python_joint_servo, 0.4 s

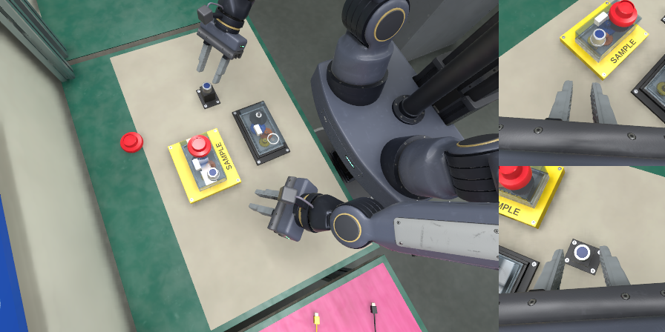R joints 8 17 -23 125 65 21 61, 434 -301 100, 52 26 -81, 44 -90 0, 44. L joints -2 27 6 124 80 7 55, 464 64 126, 45 -50 -74, -75 -66 0, 23. Torso joints 499. Camera 562 127 687, -19 -24 -95, -91 42 7
right.servo_j([0.131, 0.298, -0.406, 2.180, 1.136, 0.368, 1.072])
right.gripper.move(0.044)
left.servo_j([-0.031, 0.468, 0.111, 2.160, 1.400, 0.117, 0.953])
left.gripper.move(0.023)
torso.move(0.499)

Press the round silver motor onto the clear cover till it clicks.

right.servo_j([0.132, 0.298, -0.405, 2.181, 1.137, 0.367, 1.071])
left.servo_j([0.020, 0.474, 0.146, 2.158, 1.463, 0.097, 0.885])
